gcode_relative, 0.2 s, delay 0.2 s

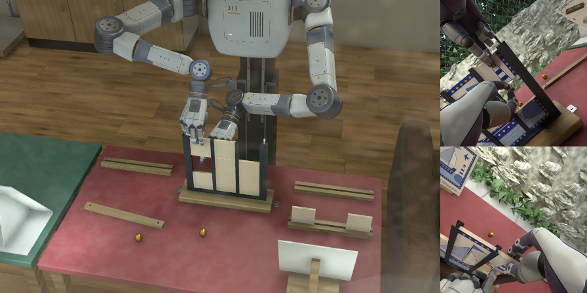R 501 -84 250, 3 1 -100, 100 -3 3, 3, tips 15 37 125, 24 55 126, 7 56 125, -10 43 56, -22 41 51. L 453 -58 131, 49 -10 -87, -85 17 -50, 0, tips 33 -78 95, 29 -110 121, 5 -40 64, -10 -38 59, -22 -37 55. Base. Camera 1880 337 1419, -74 -19 -64, -22 97 -4

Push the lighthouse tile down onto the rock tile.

T1 G91 G1 X0.0 Y0.0 Z0.0 A0.0 B0.0 C0.0 S12.3
T1 M100 (thumb) -0.2 -5.1 0.5
T1 M100 (index) 0.3 4.6 0.3
T1 M100 (middle) 0.0 4.5 0.4
